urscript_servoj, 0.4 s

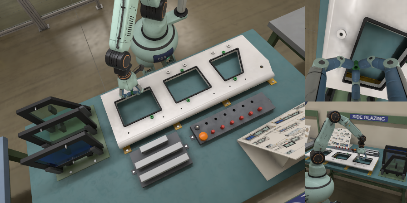R joints 44 16 113 10 45 -38, 304 -297 86, 1 0 -100, 98 -21 1, 12, tips 0 -14 132, 12 7 132, -13 7 132. Torso joints 232. Base. Camera 809 -329 866, -46 11 -88, 43 90 -11
servoj([0.7598, 0.2797, 1.9646, 0.1759, 0.7811, -0.6656])
rq_move(233)
set_thumb([0.000, -0.014, 0.132])
set_index([0.012, 0.007, 0.132])
set_middle([-0.013, 0.007, 0.132])
set_torso([0.232])
set_base([0.000, 0.000, 0.0000])

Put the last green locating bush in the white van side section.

servoj([0.8298, 0.2946, 1.9810, 0.1783, 0.7595, -0.6689])
rq_move(255)
set_thumb([0.000, -0.011, 0.130])
set_index([0.007, 0.005, 0.129])
set_middle([-0.008, 0.003, 0.129])
set_base([0.000, 0.000, -0.0001])
